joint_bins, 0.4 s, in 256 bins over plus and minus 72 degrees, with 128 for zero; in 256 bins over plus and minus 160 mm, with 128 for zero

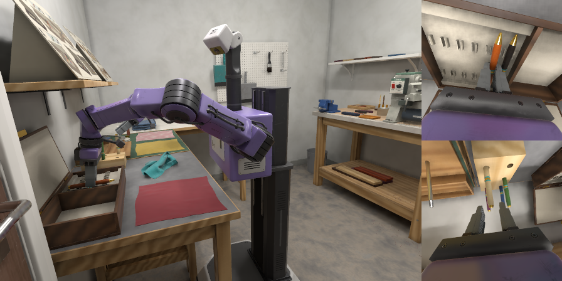R joints 147 73 49 128 -91 -60 64, 546 -243 159, 79 19 -58, -24 97 0, 34. L joints 127 20 51 78 -33 -84 71, 602 124 68, 17 1 -99, -6 100 0, 12. Torso joints 576. Base. Camera 368 906 376, -22 -94 -26, -97 24 -5

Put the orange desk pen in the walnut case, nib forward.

123 123 126 125 120 135 131 93 128 128 128 128 127 129 128 16 128 128 128 128
